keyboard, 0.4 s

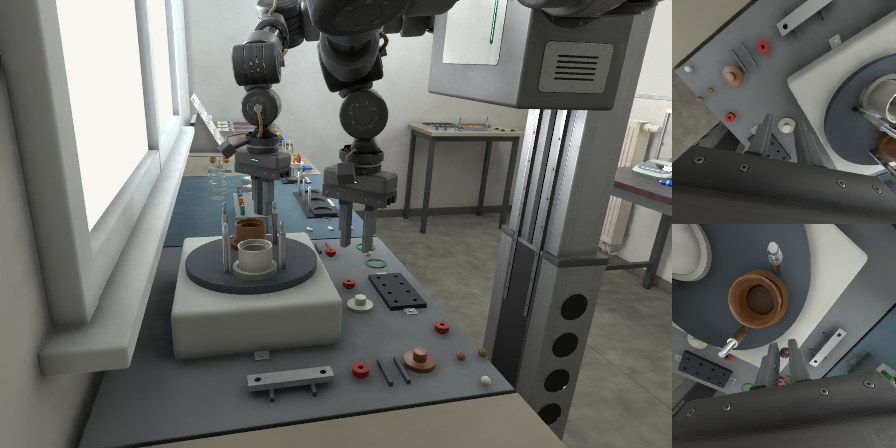R -141 296 931, 0 100 0, -86 0 52, 13. L 44 279 716, 0 100 0, -86 0 51, 29. Base. Camera 454, 1 33 94, 100 -4 0

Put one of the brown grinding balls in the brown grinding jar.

R> a11 r23 s48 x5 L> d80 f45 s18
